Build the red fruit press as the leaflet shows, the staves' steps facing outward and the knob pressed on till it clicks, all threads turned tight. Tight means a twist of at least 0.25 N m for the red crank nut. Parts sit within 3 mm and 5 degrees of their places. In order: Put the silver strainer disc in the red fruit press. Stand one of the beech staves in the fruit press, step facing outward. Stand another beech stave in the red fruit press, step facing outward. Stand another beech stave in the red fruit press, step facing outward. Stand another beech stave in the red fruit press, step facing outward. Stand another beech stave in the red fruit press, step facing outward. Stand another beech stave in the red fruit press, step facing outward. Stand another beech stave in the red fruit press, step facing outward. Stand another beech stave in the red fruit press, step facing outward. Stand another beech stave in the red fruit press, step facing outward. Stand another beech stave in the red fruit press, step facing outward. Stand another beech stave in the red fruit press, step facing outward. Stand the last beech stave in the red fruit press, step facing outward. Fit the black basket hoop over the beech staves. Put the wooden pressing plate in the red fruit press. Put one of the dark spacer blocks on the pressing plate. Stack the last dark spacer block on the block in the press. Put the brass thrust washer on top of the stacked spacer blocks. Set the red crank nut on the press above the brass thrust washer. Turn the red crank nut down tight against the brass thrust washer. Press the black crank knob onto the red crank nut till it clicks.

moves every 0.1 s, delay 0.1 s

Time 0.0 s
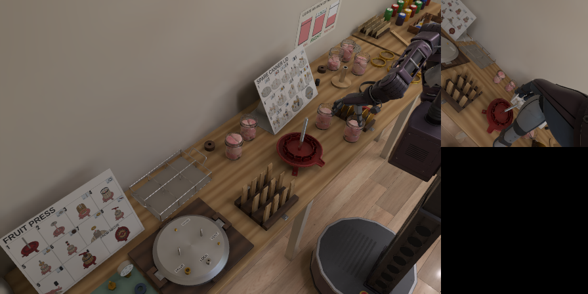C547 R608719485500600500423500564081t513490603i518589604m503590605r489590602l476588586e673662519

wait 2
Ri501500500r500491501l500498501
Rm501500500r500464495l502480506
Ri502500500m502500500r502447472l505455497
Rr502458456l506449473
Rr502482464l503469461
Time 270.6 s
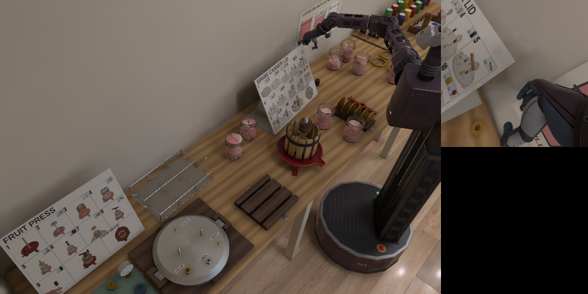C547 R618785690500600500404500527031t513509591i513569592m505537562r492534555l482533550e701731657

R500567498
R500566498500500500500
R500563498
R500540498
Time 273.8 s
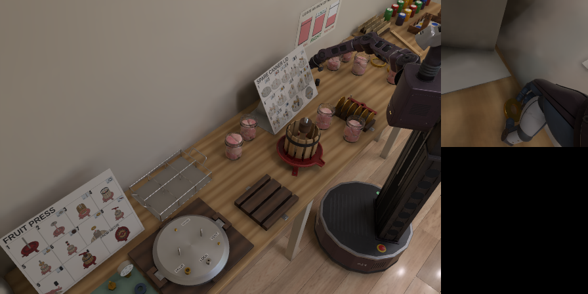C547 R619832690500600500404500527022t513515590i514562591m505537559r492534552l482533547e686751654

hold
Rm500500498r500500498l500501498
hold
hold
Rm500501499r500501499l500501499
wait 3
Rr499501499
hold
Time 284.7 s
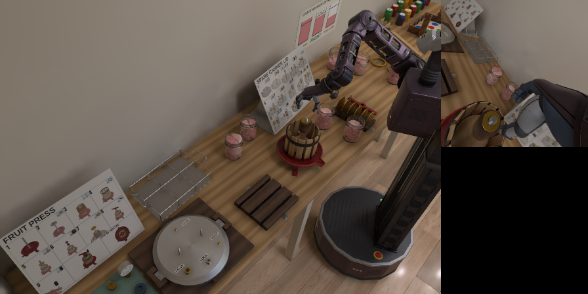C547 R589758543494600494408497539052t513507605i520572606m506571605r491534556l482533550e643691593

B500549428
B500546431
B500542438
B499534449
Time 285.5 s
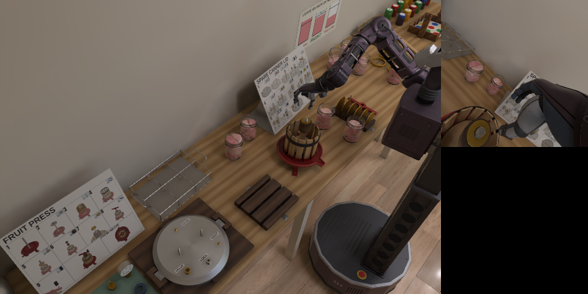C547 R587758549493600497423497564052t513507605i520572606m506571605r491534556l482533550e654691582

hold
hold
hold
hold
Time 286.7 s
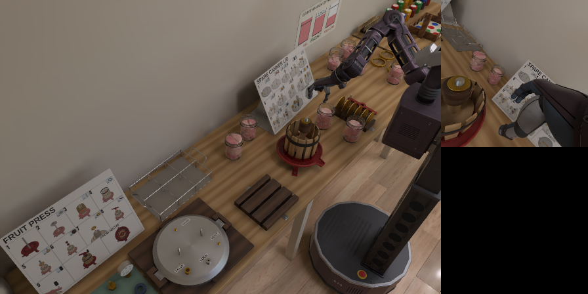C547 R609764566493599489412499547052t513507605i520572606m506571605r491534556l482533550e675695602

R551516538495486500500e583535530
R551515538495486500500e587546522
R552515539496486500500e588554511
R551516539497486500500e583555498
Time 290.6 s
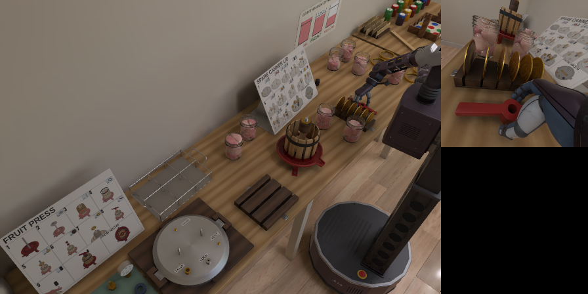C547 R688827625508594467403500475052t513507605i520572606m506571605r491534556l482533550e737741611

Rt500504500i500496500m500495500
Rt500504500i500495500m500495500
Rt500504500i500495500m500495500
Rt500504500i500495500m500495500
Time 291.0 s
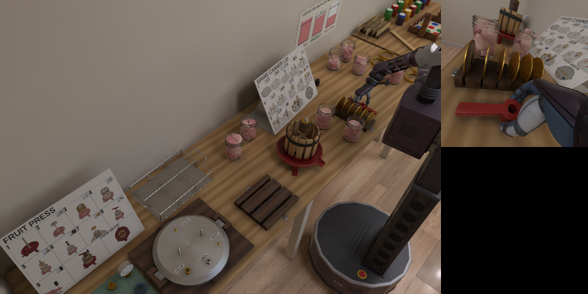C547 R688827625508594467403500475042t513512605i520567606m505565605r491534556l482533550e737741611

Rt500504500i500494500m500499500
Rt500505500i500494500
Rt500500499i500496500
Rt500507499i500496499m500495499r500500499l501500499
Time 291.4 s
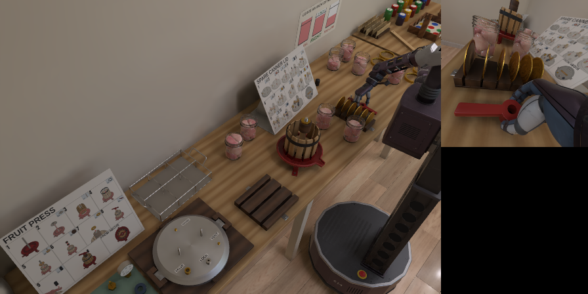C547 R688827625508594467403500475035t513515605i520561606m506563606r491534556l482533550e737741611

Rt501514497i499493498m500492498r500500497l501500498
Rt502520496i499491498m499490497
R499496499m499492497l501500498
R499489499t502520495i499490497m500491497r500500498l500500498
R499481499r500500498
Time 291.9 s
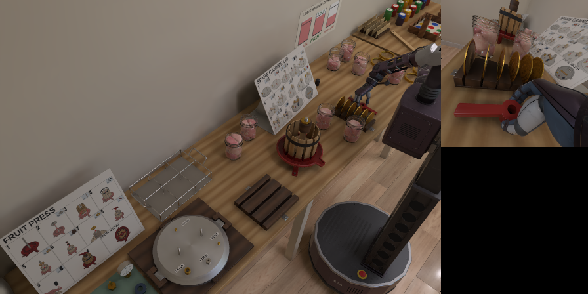C547 R688827625509594467403500475032t513516604i520560606m505561605r491534553l483533548e737741611

R500476499t501513497i499492498m500494498r500500498l500500498
R500480499t501514497r500500498
R500489499t501516497i498491498m500493498r500500498l501501498
Rt502518496i498490498m500492498r500500498
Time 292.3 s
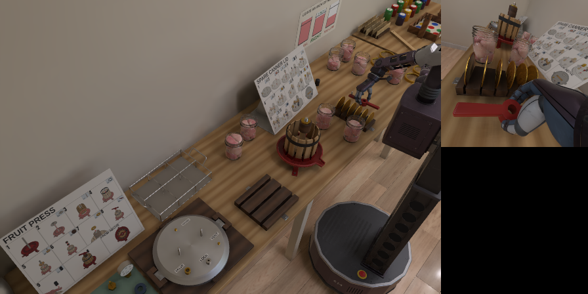C547 R688820625508594467403500475032t513516604i521560605m505560605r492534551l482533546e742739609

Rt502519496r500501498l500500498
Rl500500498
R499494499r500501498l500501499
R499472499
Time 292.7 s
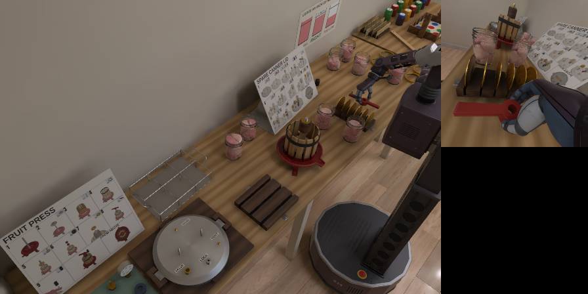C547 R688818625508594467403500475031t513516604i520560606m505560605r492534549l482534544e742739608

R498449498
R495438491500499500500
R489441481i499489497m500491497r500501499
R480453466500498500500
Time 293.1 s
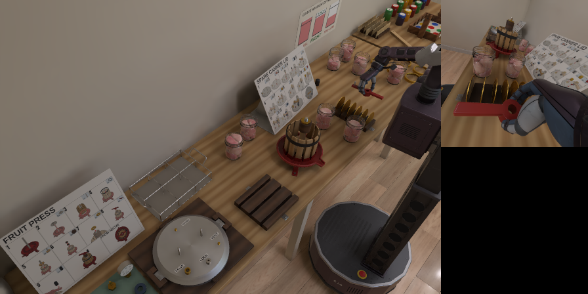C547 R687799623509594467403500474031t513516604i520560606m505561605r492535547l482535543e750737604

R473467454500497500500
R468476448499497500500
R466479447499497500500
R463480448499496501500
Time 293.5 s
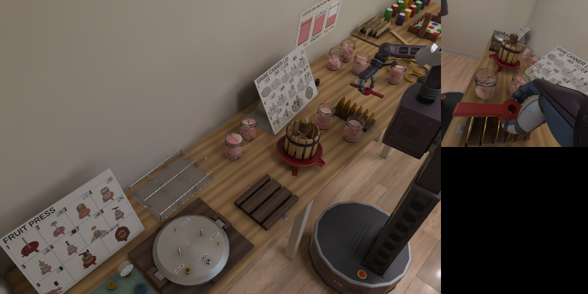C547 R676786605510594468404501471031t513516604i520560605m505560605r492536547l482535543e753736601

R459480450499496501500
R455480453499496501500
R452479456499497500500
R449479459500497500500
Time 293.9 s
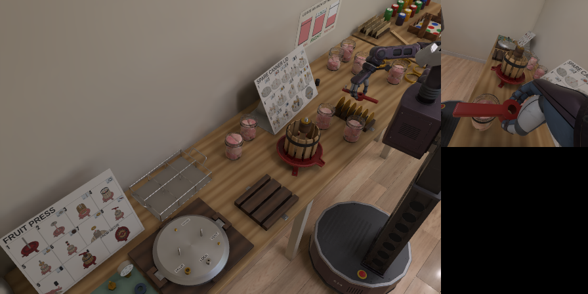C547 R660778586511594469406500465031t513516604i521560605m505560605r492536547l482535543e744734608

R447479461500496501500e438488523
R446479463499496501500e433482517
R446479463499497501500
R446479463500497501500
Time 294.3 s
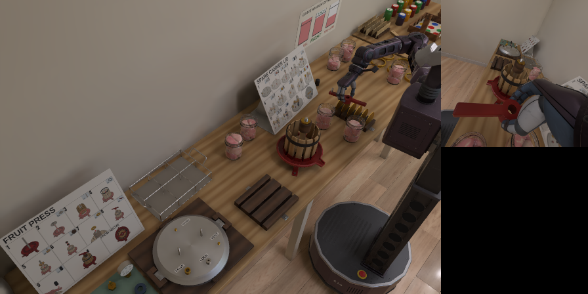C547 R639769571513594469408500461031t513516604i521560605m505560605r492536547l482535543e719729617

R447479463500497501500
R447479463500497501500
R447479464500497501500e435482484
R446479463500496500500e436482478
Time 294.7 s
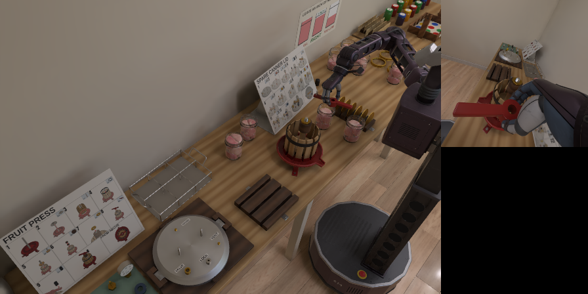C547 R620762558514595471410500457031t513516604i521560605m505560605r492536547l482535543e691722617

R446480463500496500500e439485473
R448484464500497501500i498489497m501492498e445492471
R453490468500498501500e453496471
R470509479500498501500e469506481
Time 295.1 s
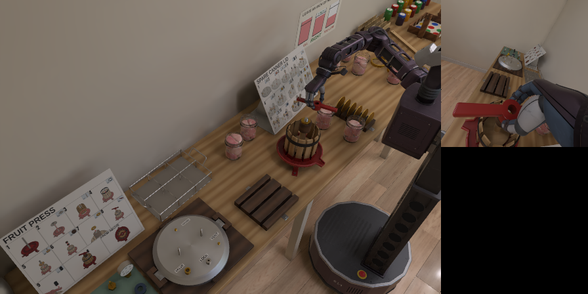C547 R596754542516595472412500452031t513516604i520560605m505560605r492536547l482535543e666716607

R486524490e486512493
R497522498
R500510500
hold
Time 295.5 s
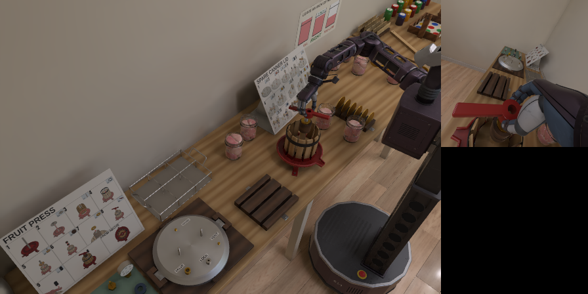C547 R591760539516595472413500450031t512516604i520560605m505560605r492536547l482535543e658720602

hold
hold
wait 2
R501499498
hold
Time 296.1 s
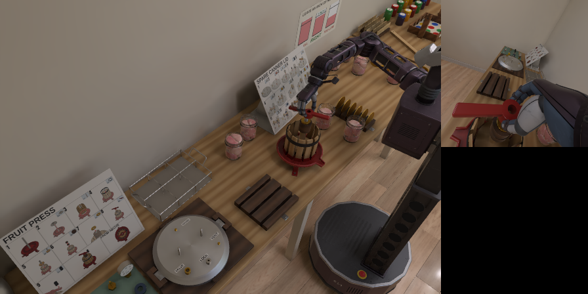C547 R591761539515595472413499450031t512516604i520560605m505560605r492536547l482535543e658720602

Rt503519496
hold
hold
R499504500
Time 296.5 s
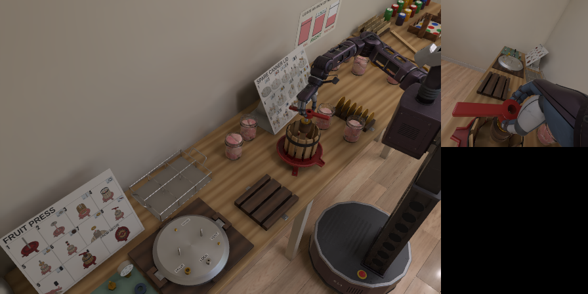C547 R591761539515595472413499451031t513516605i520560605m505560605r492536547l482535543e658720602

R498509501
R498511500500500501500
R499510499
hold
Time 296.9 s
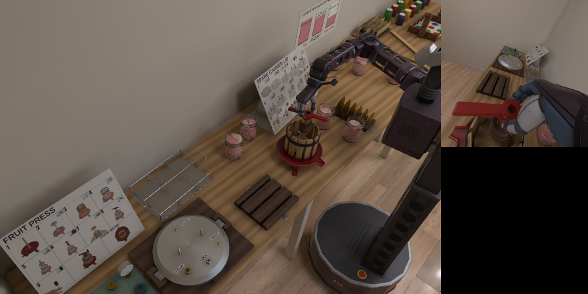C547 R590763539515595472413499450031t513516605i520560605m505560605r492536547l482535543e658722602

R501502498501502500500
R501502498501511499500
R501502499500521499500
R501502499500527500500
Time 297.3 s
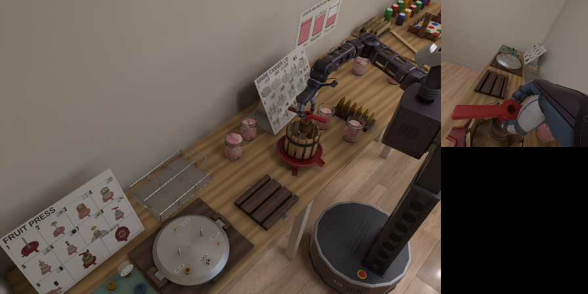C547 R590765540513595472410499456031t513515605i520559605m506560605r492536547l482535543e658721603

R502502499500528500500e506469494
R502502499500528500500
R502502498500528499500
R502502498500528500500
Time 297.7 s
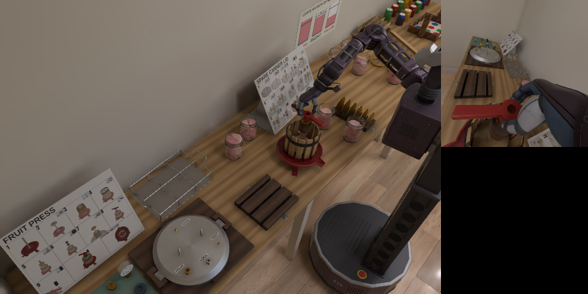C547 R590765540503595469401499487031t513515605i520559605m506560605r492536547l482535543e661710601

R502501498500526500500
R501501498500518500500
hold
hold
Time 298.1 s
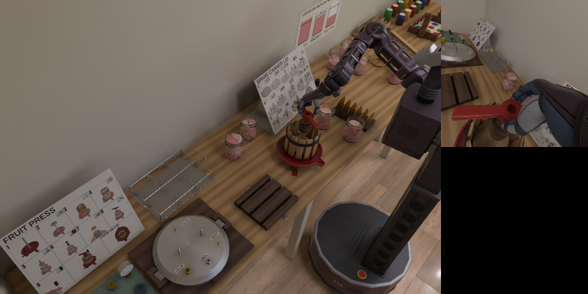C547 R590765540491595469403499525031t513515605i520559605m506560605r492536547l482535543e659707598

hold
R500502498t502510498i499495499m500496499
Rt499500500i500499500m500499500
Rt500498500i500502500m500502500
Rt500496500i500504500m500504500
Rt500495500i500507500m500507500r500500501l500500501
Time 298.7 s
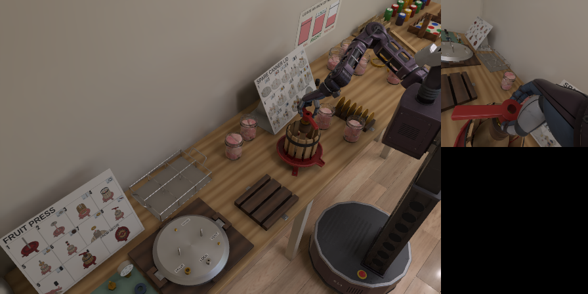C547 R590765540491595469404499527035t512513605i520561605m506561605r492536547l482535543e659707598

Ri500506500m500507500r500499505l500499503
R500499499t500499500m500504500r500499504l500499502
Rt500501500m500501500l500499504
Rr500498503
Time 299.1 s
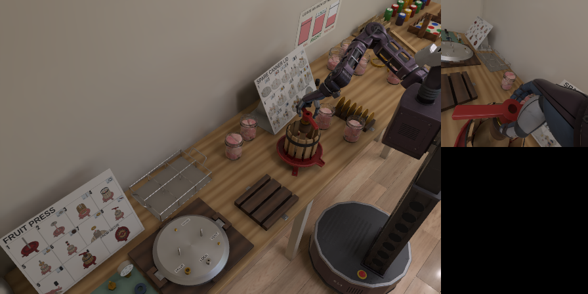C547 R590765540491595469404499527046t512510605i520567605m506568605r492535551l482534546e659707598

Rl500499503
R500492499r500499503l501499502
R500478499l500500501
R500475498l500500501
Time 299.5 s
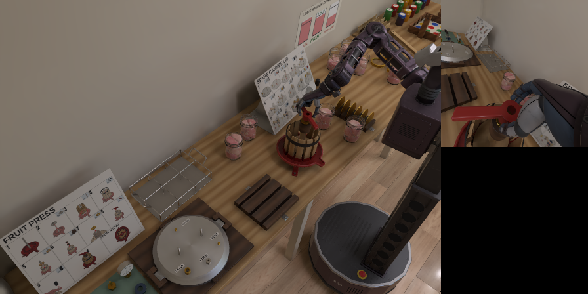C547 R590764540491595469404499527045t512510605i520567605m506568605r492533554l482533549e659706598

R501485498r500501501
hold
hold
hold
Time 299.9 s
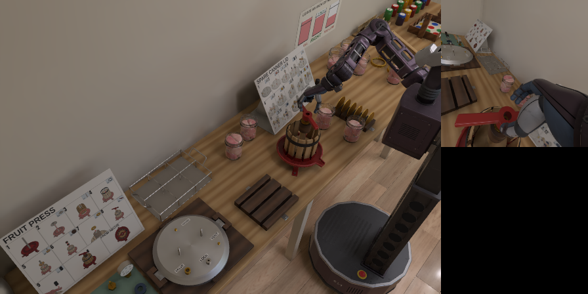C547 R591758540491595470404499527045t512510605i520567605m506568605r492534555l482533550e661703597

R511499494507500498500t500505500i500495500m499495500e499486491
R521498489513500496500e498476484
R527498486516500496500t500505500i500495500m500495500e497473479
R527499487515500495500t500505500i500495500m500495500e496476478
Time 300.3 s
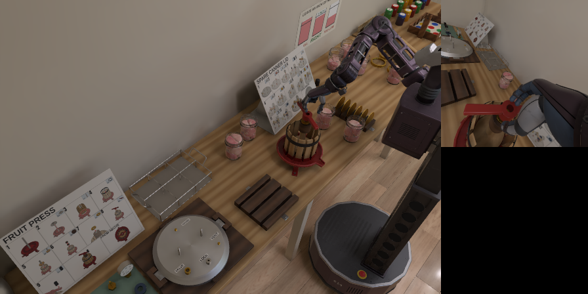C547 R596757538494598480404499527036t512514605i520563605m505564605r492534555l482533550e660698594

R525503489514500495500t500504500i500495500m500495500
R521507490512500496500t500504500i500495500m500495500
R513513493508500498500t500505500i500495500m500495500
R503516494t500505500i500495500m500495500
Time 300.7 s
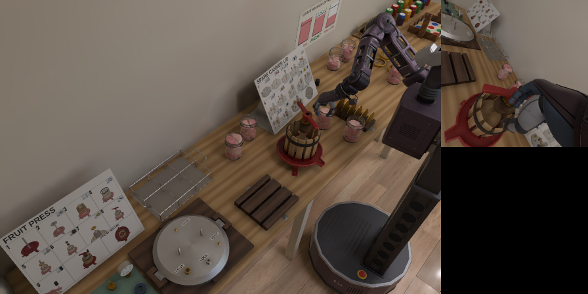C547 R605759535499600497404500527027t512519605i520558605m505559605r492534555l482533550e658690586

R488512483t500505500i500495500m500495500
R475505470t500505500i500495500m500495500
R462501469t500505500i500495500m500495500
R454501480t500505500i500496500m500495500e474523483
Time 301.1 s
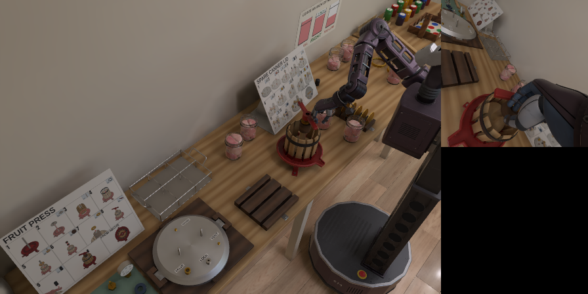C547 R600763527500600500404500527012t513525605i520550605m505550605r492534555l482533550e651692579

R451501499t500505500i500495500m500496500e478537501
R454501517t500506500i500495500m500496500e486537511
R464501533t500506500i500495500m500496501
R475501542t500506500
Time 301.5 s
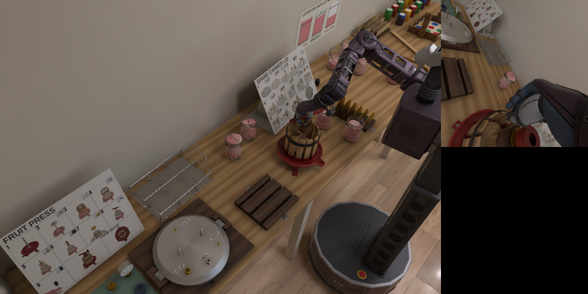C547 R581764528500600500404500527000t513532605i520545606m505544605r492534555l482533550e642704576

R492500547t500505498i499497499m500499499
R508500547t500506498i499497499m500498499r500500498l501500498
R524500541i499497499
R536500532t501505498m500497499r500500498e533495532
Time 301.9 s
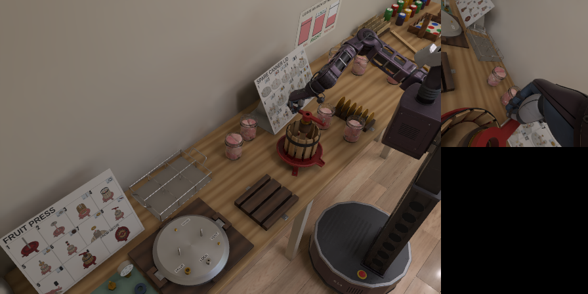C547 R578764545500600500404500527000t513535604i520542605m505542605r492534555l482533549e647708588

R546500517t500505499r500500498l500501498
R550500501
R546500483r500501498e515483503
R538500469t500504499m500498499e502473486
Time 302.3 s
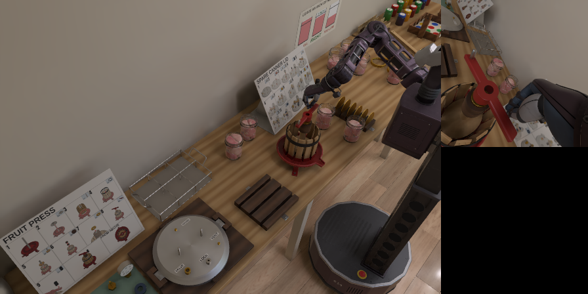C547 R597764552499600500404499527000t513536605i520542605m505542605r492534552l482534547e660706599

R525500457t500503499r499500500e488467469
R512500451t501505498i499496499m500497499l500500501e477475461
R494500451t500503498i499498499m500498499r500500501e470488459
R479501455500500499500t500504499r500500501e469499461
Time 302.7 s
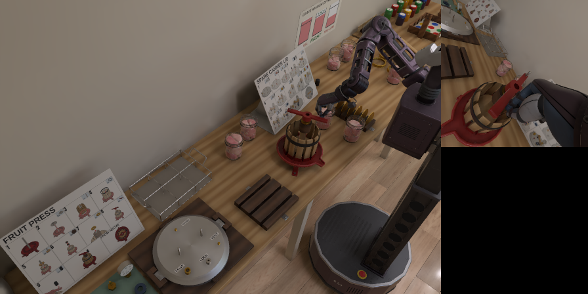C547 R606764536499600500404499527000t513535605i520542606m506542605r491534552l482534547e657695589

R465501466t500504499r500500501e471508468
R456500478e473523481
R452500495t501505499r500500501l500499501e478533496
R453501512e486532505
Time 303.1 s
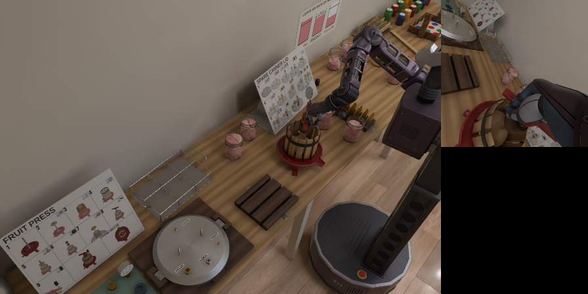C547 R591764524501600500404501527000t512534605i519540605m506541605r492534553l482534548e645698576

R461501529i501501500r500500501
R471501540t501504499m499500500r500500501l501500501
R488501546r500500501
R503500548r500500501
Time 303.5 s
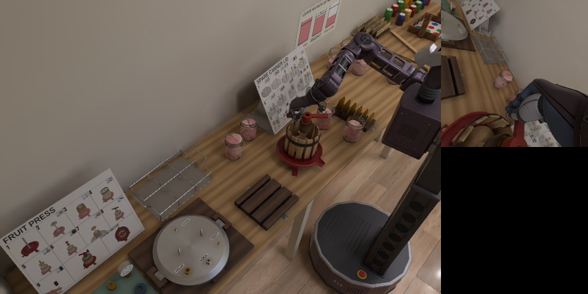C547 R577765536501600500404501527000t512534605i520540605m505541605r492534554l482533549e642708580

R521500543m500499500e529499535
R534500535e533495533
R544500521
R549500506m500499499
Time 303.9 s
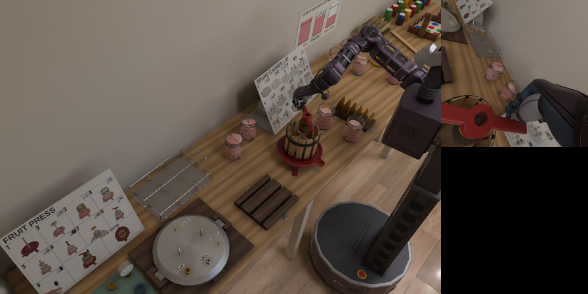C547 R586765553500600500404500527000t512534605i520540605m505542606r492534555l482533549e653708594

R547500487t500503499e518484507
R541500472e505474491
R529500458t501504499e491467473
R516501452t501507498i499498500m500496499e479474464
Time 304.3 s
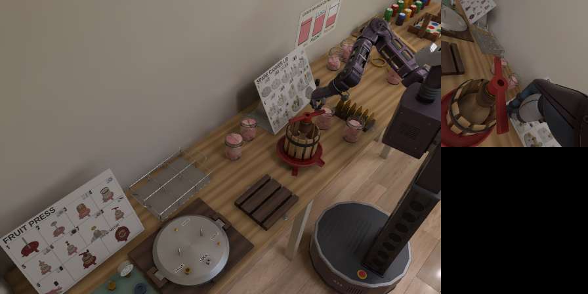C547 R604765547499600500404499527000t512534605i520540605m505542605r492534555l482533549e661702598

R499501450t501504499i500501500m500499500e471486460
R483500454e469497461
R468500462e471504465
R458500474t500504499i500499500m500499499e474516476
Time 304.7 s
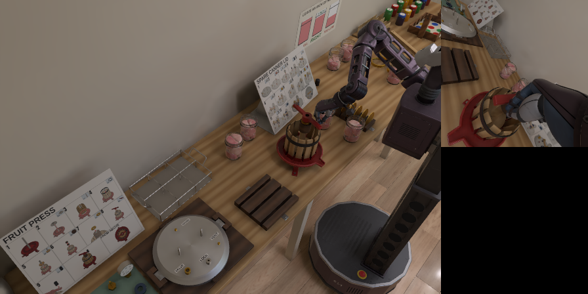C547 R602765528500600500404500527000t512535605i520542605m505542606r492534555l482533549e650696582

R452500491m500499499e478530492
R452501508r500500499e484535504
R459501525t500503499e495522510
R469501537r500499500e505509515
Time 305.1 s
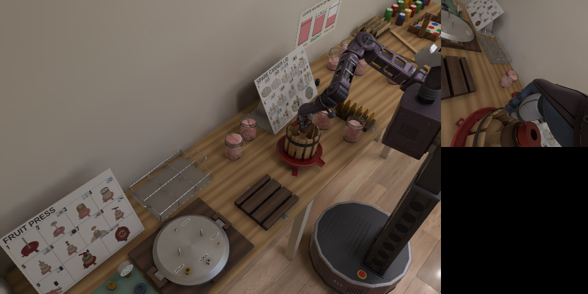C547 R585765525501600500404501527000t513535605i520542606m505541605r492534554l482533549e641705577

R485500545r500500501e514504525
R499500548e520504532
R516500546e527501536
R530501539e533492533
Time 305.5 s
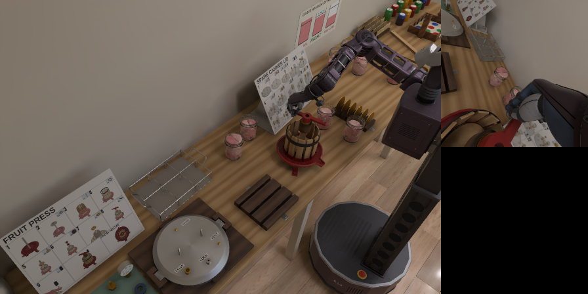C547 R577766542500600500404500527000t513535605i520542606m505542605r492534555l482533549e645708585

R542500524i499498499r500500499e534488528
R549500509i499499499e531489522
R548500491t500503499i499498499e520490512
R543500477t500504498e508488500
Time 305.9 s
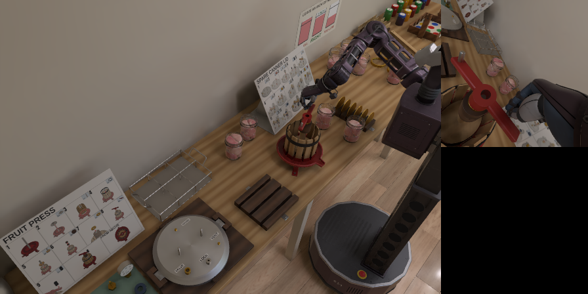C547 R595766553499600500404499527000t513536605i520542605m505542605r492534554l482533549e659705597

R531500462m500498499l500500499e493478481
R520500453t500505499r500500499e480478468
R503500449t501506499i499497499m500497499r500501498l500500498e471486461
R487500451t501505499e469491458
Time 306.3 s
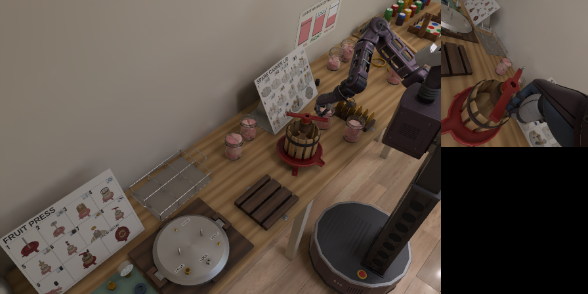C547 R606766538500600500404500527000t512536605i520542605m505542605r492534553l482533548e657698591

R471501461t500504498m500498499r500500499e472496460
R460501472t500503499i500498500r500500501l500500501e474511472
R453501487e476531491
R452501502r500500501e482537502
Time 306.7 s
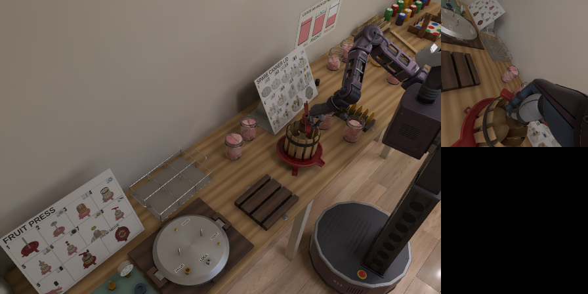C547 R594766524500600500404500527000t513535605i520542606m505541605r492534553l482533548e645697576

R459501517e491530509
R469501525t500503499m500499500e500513510
R480500527r500500501l500500501e506498509
R488499524e507496509
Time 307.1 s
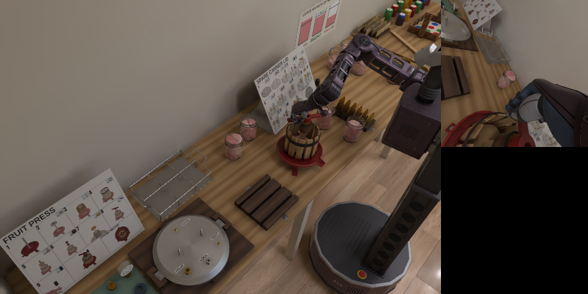C547 R578767531501600500404501527000t513535605i520542606m505542606r492534553l482533548e641709578

R495499514m500499499e505498507
hold
R500500500
hold
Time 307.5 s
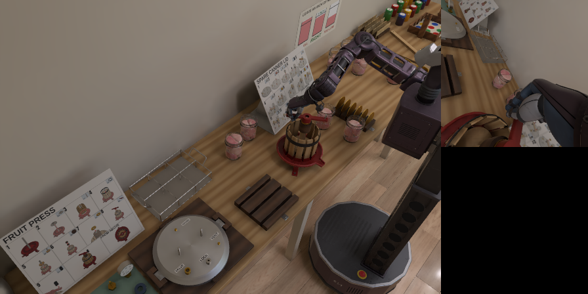C547 R576767536500600500404500527000t513535605i520542606m505542605r492534554l482533549e642707580

hold
R501500507
R501500513
R500500512
hold
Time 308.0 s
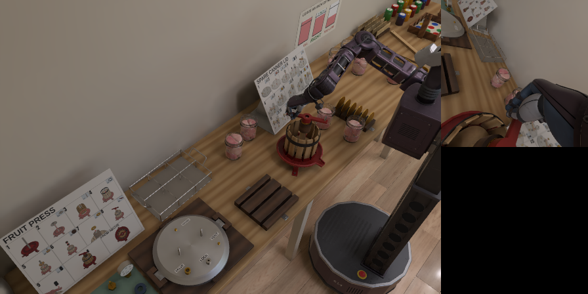C547 R576767540500600500404500527000t513535605i520542606m505542605r492534554l482533549e644708582

hold
hold
R503499506
R504500513
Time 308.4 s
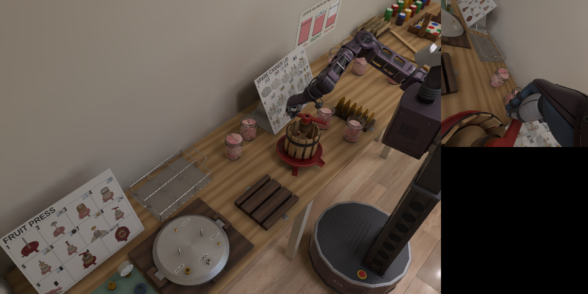C547 R576767540500600500404500527000t513535605i520542606m505542605r492534554l482533549e644708583

R503500512
hold
hold
hold
